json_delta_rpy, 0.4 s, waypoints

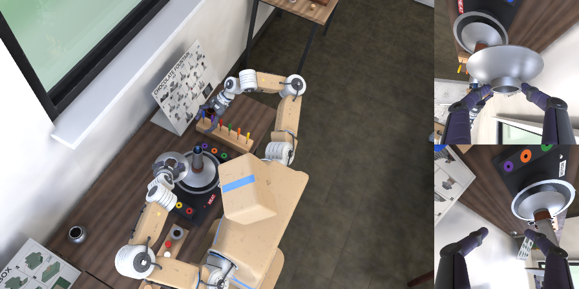R 400 -302 269, 32 55 -77, -86 50 0, 65, tips 0 -41 146, 0 40 147. L 386 -25 358, 31 -64 -71, 90 43 0, 49, tips 0 32 146, 0 -34 146. Base. Camera -33 489 1647, 20 -46 -87, -87 -48 5

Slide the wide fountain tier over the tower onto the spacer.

{"right": {"position": {"x": -0.1, "y": -0.1, "z": 0.2}, "grip": 0.52, "index": {"index_x": 0.0, "index_y": -0.1, "index_z": 0.1}}, "left": {"position": {"x": -32.5, "y": -87.9, "z": 28.8}, "rotation": {"roll": 0.0, "pitch": -0.2, "yaw": -7.8}, "grip": 0.27, "thumb": {"thumb_x": 0.0, "thumb_y": -6.2, "thumb_z": -1.7}, "index": {"index_x": 0.0, "index_y": 10.0, "index_z": -1.4}}, "base": {"forward": 0.2, "left": 0.1, "turn_left": 0.0}}
